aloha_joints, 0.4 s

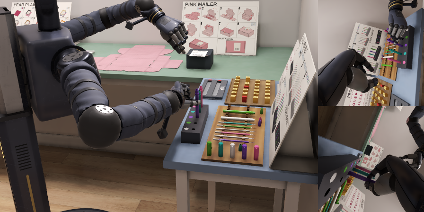R joints 103 103 -123 138 135 -7 -141, 440 -262 101, 94 8 -32, -8 100 2, 0, tips 15 36 124, 16 56 125, 7 45 63, -10 42 56, -22 42 51. L joints 95 28 -74 109 83 -52 -11, 491 -79 227, 43 -22 -87, 3 97 -23, 9, tips 15 -30 124, 15 -63 125, 6 -44 74, -10 -40 66, -21 -39 60. Torso joints 562. Base. Camera -205 -1308 615, 40 83 -39, 89 -45 -5
[1.659, 0.483, -1.300, 1.902, 1.450, -0.901, -0.185, 0.09, 0.015, -0.030, 0.124, 0.015, -0.063, 0.125, 0.006, -0.044, 0.074, -0.010, -0.040, 0.066, -0.021, -0.039, 0.060, 1.804, 1.797, -2.140, 2.404, 2.355, -0.119, -2.455, 0.00, 0.015, 0.036, 0.124, 0.016, 0.056, 0.125, 0.007, 0.045, 0.063, -0.010, 0.042, 0.056, -0.022, 0.042, 0.051, 0.562, 0.000, 0.000, 0.000]

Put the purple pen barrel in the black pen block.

[1.658, 0.483, -1.300, 1.902, 1.450, -0.900, -0.185, 0.09, 0.015, -0.029, 0.124, 0.015, -0.064, 0.125, 0.006, -0.044, 0.074, -0.010, -0.040, 0.065, -0.021, -0.039, 0.059, 1.980, 1.808, -2.372, 2.381, 2.408, -0.114, -2.579, 0.00, 0.017, 0.050, 0.120, 0.018, 0.044, 0.121, 0.007, 0.045, 0.063, -0.011, 0.043, 0.056, -0.022, 0.042, 0.051, 0.562, 0.000, 0.000, 0.000]
